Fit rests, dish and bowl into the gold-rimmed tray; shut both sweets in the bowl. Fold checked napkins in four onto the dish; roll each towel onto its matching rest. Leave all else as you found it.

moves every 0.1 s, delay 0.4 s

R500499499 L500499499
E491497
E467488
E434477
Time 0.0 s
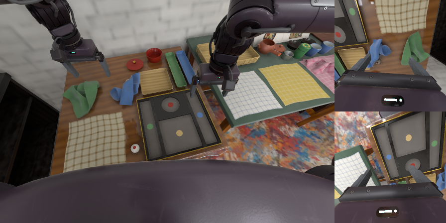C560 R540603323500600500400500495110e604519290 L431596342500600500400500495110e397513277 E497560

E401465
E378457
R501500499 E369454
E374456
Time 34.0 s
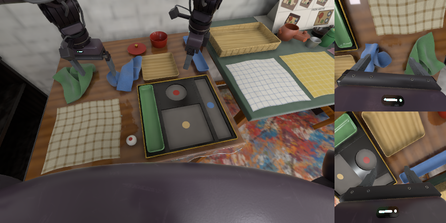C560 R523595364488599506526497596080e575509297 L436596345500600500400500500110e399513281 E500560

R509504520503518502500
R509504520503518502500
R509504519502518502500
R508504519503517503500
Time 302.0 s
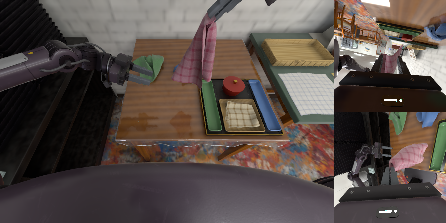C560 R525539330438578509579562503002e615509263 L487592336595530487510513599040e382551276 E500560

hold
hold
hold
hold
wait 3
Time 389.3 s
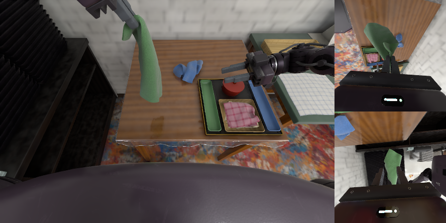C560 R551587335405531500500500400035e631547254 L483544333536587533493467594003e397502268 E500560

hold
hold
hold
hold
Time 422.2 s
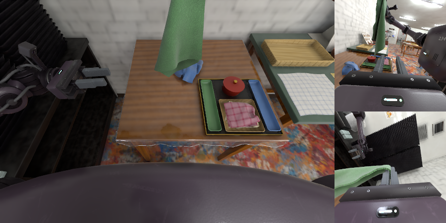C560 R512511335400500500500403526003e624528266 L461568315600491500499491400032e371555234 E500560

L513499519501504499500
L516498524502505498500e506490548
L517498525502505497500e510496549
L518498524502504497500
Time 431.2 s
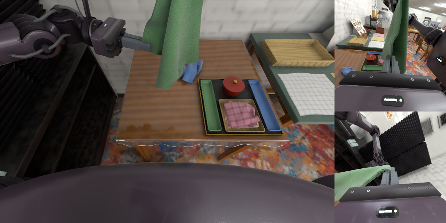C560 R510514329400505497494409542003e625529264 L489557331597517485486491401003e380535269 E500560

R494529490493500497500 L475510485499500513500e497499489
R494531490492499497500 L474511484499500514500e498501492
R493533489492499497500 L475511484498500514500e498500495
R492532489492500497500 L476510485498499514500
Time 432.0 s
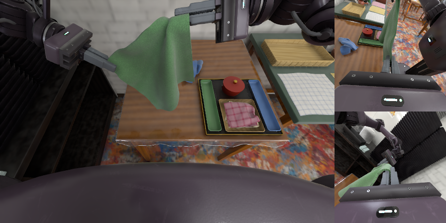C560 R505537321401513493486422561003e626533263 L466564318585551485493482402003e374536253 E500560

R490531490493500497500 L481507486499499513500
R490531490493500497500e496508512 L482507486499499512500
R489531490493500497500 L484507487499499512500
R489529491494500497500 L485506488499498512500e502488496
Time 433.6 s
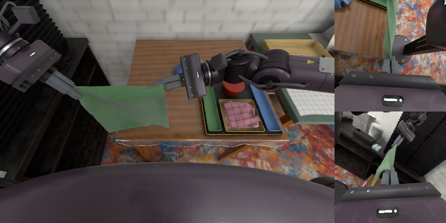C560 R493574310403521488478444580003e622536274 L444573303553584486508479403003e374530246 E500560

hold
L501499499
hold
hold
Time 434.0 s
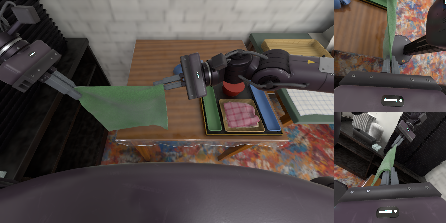C560 R493574310403521488478444580003e622536274 L444573303553584486508479403003e374530246 E500560

hold
hold
hold
hold
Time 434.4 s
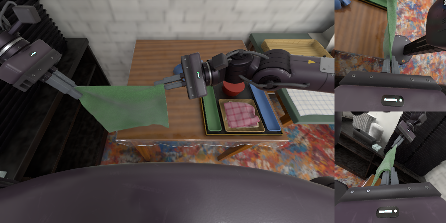C560 R493573310403521488478444580003e622536274 L444573303553584486508479403003e374529246 E500560

hold
hold
hold
hold
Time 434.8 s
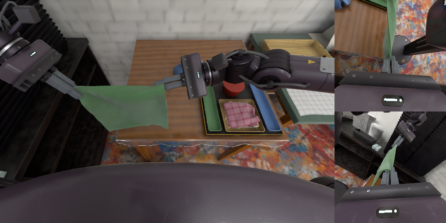C560 R493573310403521488478444580003e622536274 L444573303553584486508479403003e374529246 E500560

R501503493498501499500 L500503494499501501500
R501506486496501498500 L500506489497501501500e501497498
R501508480494502497500e506510492 L501509483496501502500e501496496
R502511476492502497500e508513490 L501511480495502503500e501496497
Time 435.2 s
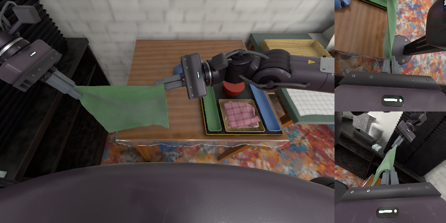C560 R493573310403521488478444580003e622536274 L444573303553584486508479403003e374529246 E500560

R502515475492502496500 L501515479494502504500e501497500
R502518479493502496500 L501519481494502505500
R501522486495501496500 L499523485495502505500
R501525491496501497500 L499526490496501505500
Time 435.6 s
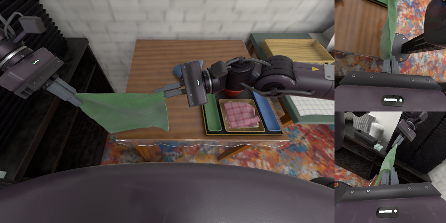C560 R493576304403523488478451584003e624538272 L444577298550584481507475403003e374529245 E500560

R501526496498500497500e498511506 L499527496497501505500e501502512
R500526500500500497500 L500528500498501506500e502503517
R500525507501499497500 L500527505499501505500e503502518
R500522512503498498500 L500525509499501504500e505497519
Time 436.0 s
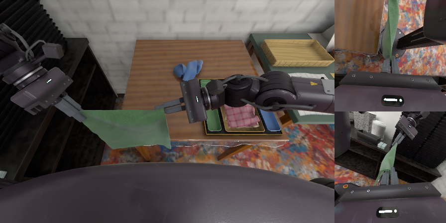C560 R494585297405527488478460589003e625542269 L444586291544586473506468406003e374529245 E500560

R500519517505497499500 L499523514500501504500
R500516521507497499500 L499520517500501503500
R500516523508496499500 L499519518500500503500
R499515523508496500500 L499519519501500503500e509498523
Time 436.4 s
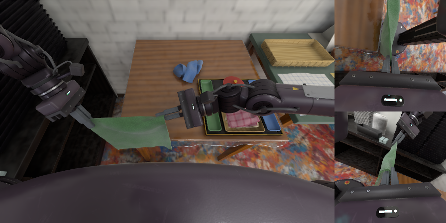C560 R493597298406531487475461589003e624545273 L444598292536588469507465407003e375530251 E500560

R498514523509496501500 L499519519500500503500e510501525
R499514523511496501500 L499519519
R499513522511495501500 L499518520500500502500e511503524
R499512521511495501500 L499518521500500502500e512505525
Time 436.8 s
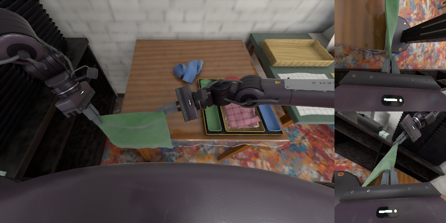C560 R493604308407534486470452582003e619546281 L444608300532589468508464407003e379526261 E500560

R498512522512496502500 L499518521499500502500
R498512522512496502500 L498517521499500502500
R499512521511495502500 L498517521499499502500e514509523
R499511522512495502500 L499517520e514512522
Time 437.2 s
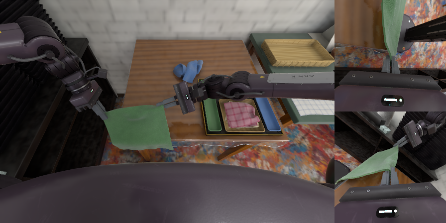C560 R492611318407534484465439572003e613547287 L443616309529590468508464407003e383527271 E500560

R498511524512496502500e482504515 L499516521500500501500e516509522
R498511524511496502500e481504515 L498515523500500502500
R498511525511496502500e481507514 L498514523
R498511525510497502500 L499513523
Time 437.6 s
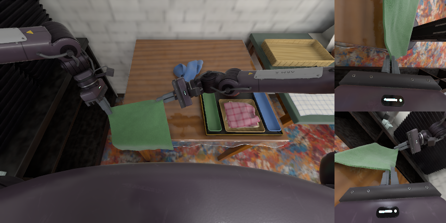C560 R491616328407534483463427557003e607549293 L442624318526590466510462408003e389529281 E500560

R498511525510497501500 L499512523500499500500
R499509524510497501500 L498511523
R499507519507498501500 L498509518e515512514
R499505513505499501500 L499506512e510513510
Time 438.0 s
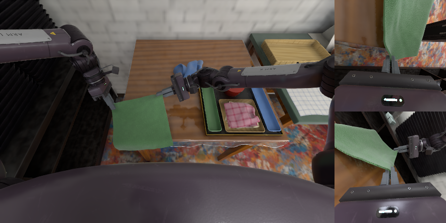C560 R490622339408534483462417542003e600551299 L442632329525590465511462408003e396533290 E500560

R500502506503499501500 L500503505
hold
hold
hold
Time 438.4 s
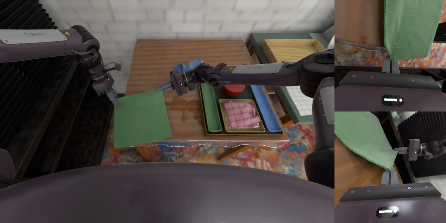C560 R490626349408535484462413530003e593555302 L441636338525590465511461408003e403536296 E500560

hold
L501499499500499500533
hold
hold
hold
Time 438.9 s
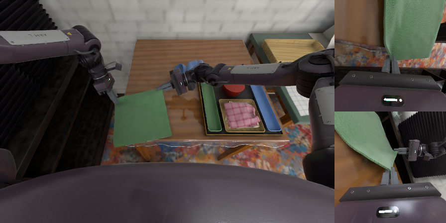C560 R490626350407534484462412529003e591556303 L441637339525590465511462408003e404538297 E500560

hold
hold
hold
hold
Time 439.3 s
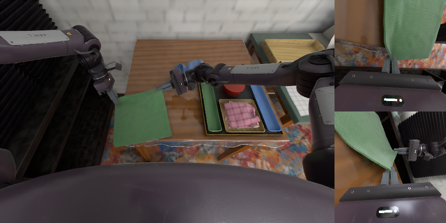C560 R490626350407534484462412529003e591556303 L441637339526590466512462408011e404538297 E500560

hold
L500499499
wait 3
L499493501
L497487503501501500500
L495483505502502497500
L494482505504504494500
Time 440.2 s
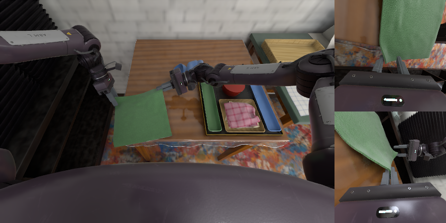C560 R490626350407534484462412529003e591556303 L441637339526590466512462408036e404538297 E500560

L494488504507506491500
L496495501508507489500
L496498500509508488500
L497498499510508487500
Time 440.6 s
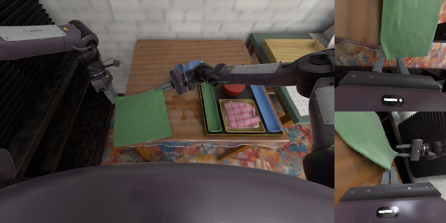C560 R490626350407534484462412529003e591556303 L439632341527590466510463408036e403536296 E500560

L497498499510508488500
L497498500510508488500
L497499500511508488500
L497499499511507489500
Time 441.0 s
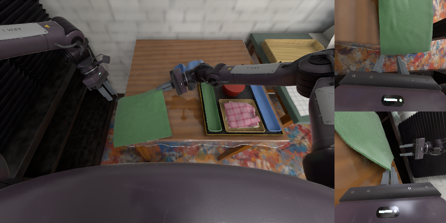C560 R490626350407534484462412529003e591556303 L437629342538589474495474404036e397535291 E500560

L497500499511507489500
L498501499511508489500
L499502499511508489500
L500502500511508488500
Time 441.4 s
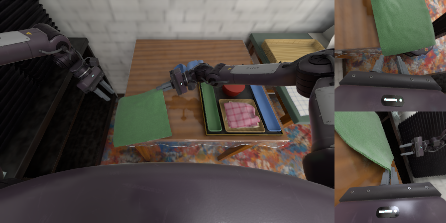C560 R490626350407534484462412529003e591556303 L435629342551584482480492402036e389538284 E500560

L500502500511507489500
L500502499511507489500
L501502499512507489500
L500502499513506490500
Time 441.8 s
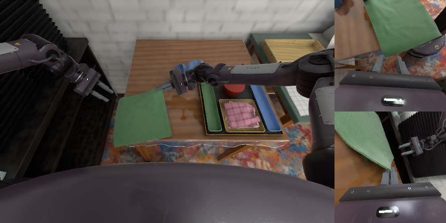C560 R490626350407534484462412529003e591556303 L434629342563577489468512406036e384541278 E500560

L500502499513506490500
L500502499513506489500
L500503500513505489500
L500503499513505490500
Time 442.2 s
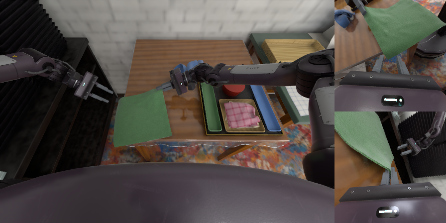C560 R490626350407534484462412529003e591556304 L434631343575566493462534414036e383541276 E500560

L500502498514505490500
L500502498514504490500
L501502498514503490500
L501502499514503490500
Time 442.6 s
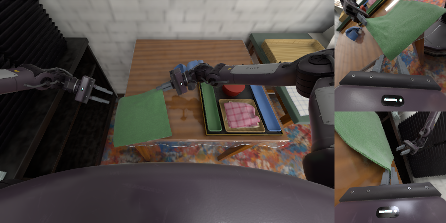C560 R490626350407534484462412529003e591556304 L434632343584554498462556426036e382544275 E500560

L500502500515503491500
L500502499514503491500
L501501499511502493500
L501501498508500495500
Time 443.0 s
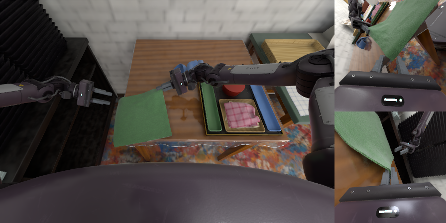C560 R490626350407534484462412529003e591556304 L434634342591541502467575443036e381550274 E500560

L501499499504500497500
hold
hold
hold
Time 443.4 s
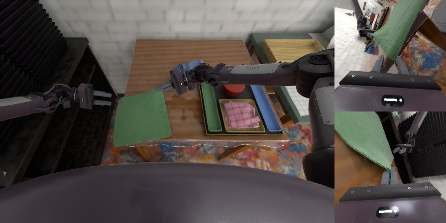C560 R490626350407534484462412529003e592556303 L433635343596529505476588460036e381560273 E500560

L502501500500500500508
L503504502501499500500
L505508505500499499500e508515509
L507509507500499499500e511519509
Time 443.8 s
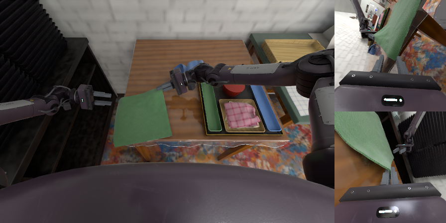C560 R490626350407534484462412529003e591556304 L433635343596526506478590463036e381562273 E500560

L509508505e510514510
L512505503e510511508
L514504501e508507507
L515503500e507505506
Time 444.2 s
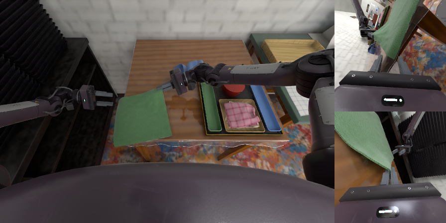C560 R490626350407534484462412529003e591556304 L435638345597525507479591463044e383565274 E500560

L515502501500499500500
L515502501
L512501499
L508500499
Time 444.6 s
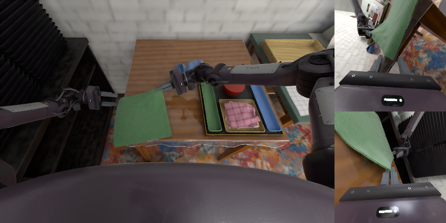C560 R490626350407534484462412529003e591556304 L439641346597525507480591463044e386569278 E500560

L504500499
hold
hold
hold
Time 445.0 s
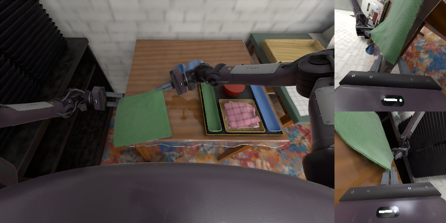C560 R490626350407534484462412529003e591556303 L445642347597524508480591463044e388569280 E500560

L500491498500500500495
L499484496
L499487497501500500500
L500494498
L500498499500500500495
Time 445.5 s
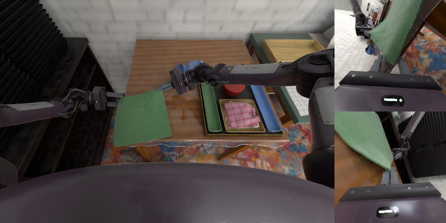C560 R490626350407534484462412529003e591556304 L445643347597525508480591463044e388569280 E500560

hold
L501499499500500500495
L501499498
L501499498500500500495
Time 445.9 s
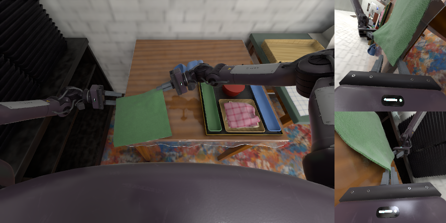C560 R490626350407534484462412529003e591556304 L444638346597524508480591464039e386565280 E500560

hold
L501499499500500500495
hold
L501498499500500500495
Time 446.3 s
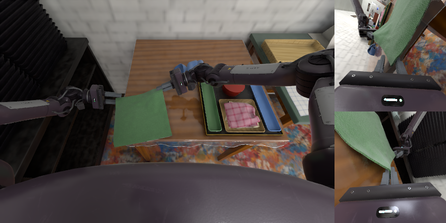C560 R490626350407534484462412529003e591556304 L444639346597524508480591463024e386565279 E500560

hold
L501499499500500500496
hold
L501499499501500500497
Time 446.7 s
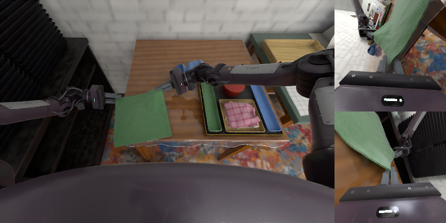C560 R490626350407534484462412529003e591556304 L444639346597524508480591463019e386565279 E500560

L501498499
R501497498499501501500 L501492499499501500497
R503494496498503502500 L502485498497501500500
R505492494496506503500 L504477497495501499500
